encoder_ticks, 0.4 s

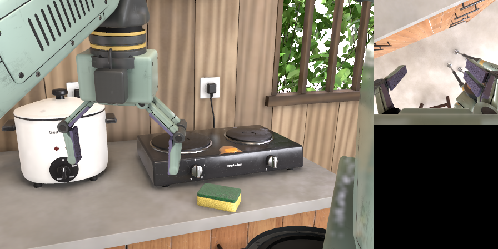R joints -58 114 36 116 42 112 -17, 480 -67 1135, 8 -11 -99, -91 -41 -3, 120. Torso joints 587. Camera 220 257 1297, 44 -86 -26, -89 -46 0
1383,3351,2458,3367,2528,3323,1860,120,587

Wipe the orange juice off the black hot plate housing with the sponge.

1394,3355,2465,3373,2530,3307,1853,120,587
